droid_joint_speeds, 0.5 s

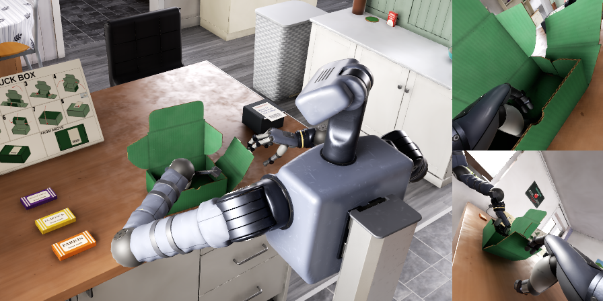R joints 25 50 -35 88 136 -43 -86, 557 -185 1025, 31 62 -72, 33 64 70, 65, tips 15 7 124, 24 86 125, 6 87 125, -10 40 66, -21 39 60. L joints 45 35 -62 101 31 -57 36, 578 88 966, 12 -6 -99, -90 42 -14, 17, tips 14 -30 125, 24 -62 125, 6 -62 125, -10 -40 66, -21 -39 59. Torso joints 818. Base. Camera -671 803 2129, 67 -47 -57, -54 -84 6

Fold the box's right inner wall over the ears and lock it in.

[0.01, -0.02, -0.01, -0.03, -0.01, -0.01, 0.00, 0.33, 0.000, 0.000, 0.000, 0.000, 0.000, 0.000, 0.000, 0.000, 0.000, 0.000, 0.000, 0.000, 0.000, 0.000, 0.000, -0.02, -0.01, -0.05, -0.09, -0.03, 0.10, 0.01, 0.84, 0.003, -0.002, -0.001, 0.000, 0.000, 0.000, 0.000, 0.000, 0.000, 0.000, 0.000, 0.000, 0.000, 0.000, 0.000, 0.001, 0.000, 0.000, 0.000]
